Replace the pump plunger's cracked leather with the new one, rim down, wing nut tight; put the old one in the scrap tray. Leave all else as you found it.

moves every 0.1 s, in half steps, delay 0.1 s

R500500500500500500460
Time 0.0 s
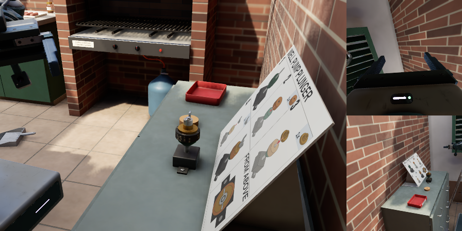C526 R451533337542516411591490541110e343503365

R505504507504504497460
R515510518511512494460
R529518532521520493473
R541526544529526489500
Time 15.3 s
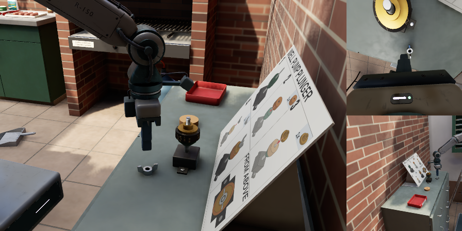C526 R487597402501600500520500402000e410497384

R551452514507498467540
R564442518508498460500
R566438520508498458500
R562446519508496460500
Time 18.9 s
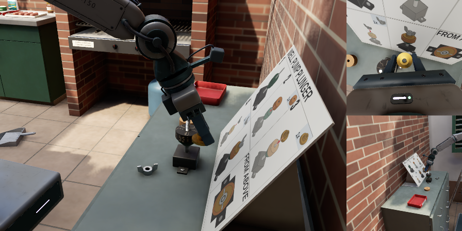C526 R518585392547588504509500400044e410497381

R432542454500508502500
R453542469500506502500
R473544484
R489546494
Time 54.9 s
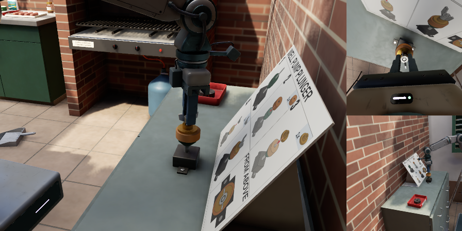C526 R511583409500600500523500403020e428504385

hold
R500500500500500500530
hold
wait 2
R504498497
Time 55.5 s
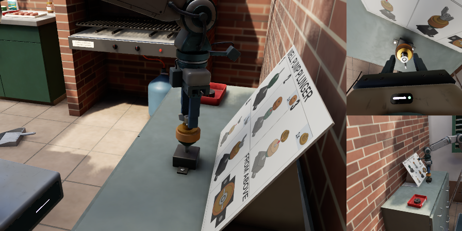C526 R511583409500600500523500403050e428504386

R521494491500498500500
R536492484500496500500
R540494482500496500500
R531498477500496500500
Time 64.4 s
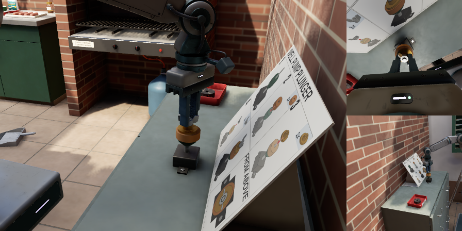C526 R510584409500600499433499426021e427504389

R502498502502524500500
R500500500500500500500
hold
hold
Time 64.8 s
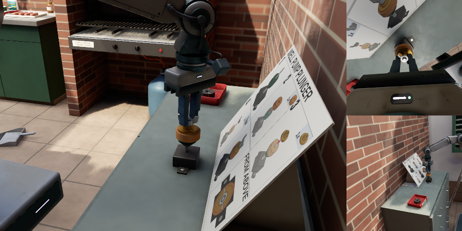C526 R510584409500600500425499433020e427504389

hold
R502500500500498500500
R502500500500498500536
hold
hold
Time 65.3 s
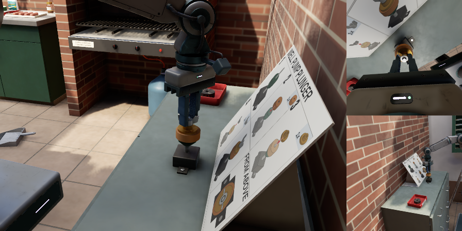C526 R510584409500600500426499432025e427504389

hold
hold
R500484500
R498462500
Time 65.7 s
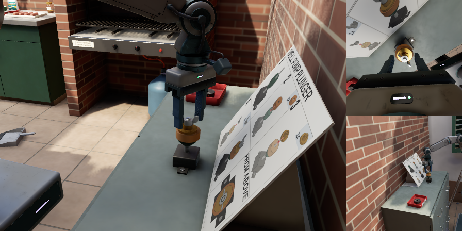C526 R511584409499600500427499432056e427504389

R494450499499496496500
R491452497500490488500
R485452496501482480500
R477452494502476471500
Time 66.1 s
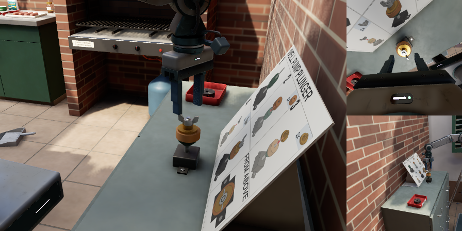C526 R510573409506600500431504428056e422502388

R472450492503472467500
R473450494503470467500
R477458495502474471500
R483468497501482480500
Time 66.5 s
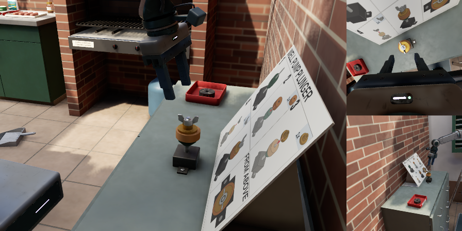C526 R505564407526596505448518417056e404495383

R490480498500490488500
R496490499501494492500
R498496500
R498496500500498498500
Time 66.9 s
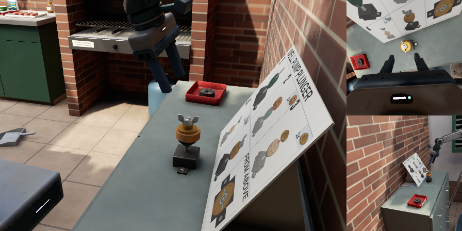C526 R502559407537592509459525412056e395493381

R500498500
hold
hold
hold
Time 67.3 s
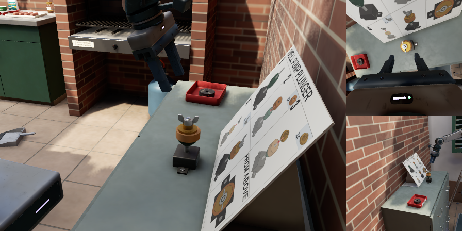C526 R502558407538592509460525412056e394493381

hold
hold
hold
hold
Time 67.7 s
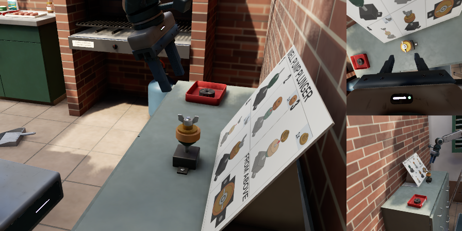C526 R502558407537592509459525412056e394493381

hold
hold
hold
hold
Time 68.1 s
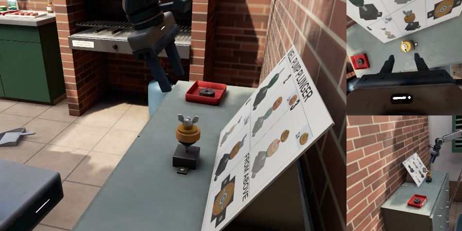C526 R502558407537592509459525412056e394493381

done
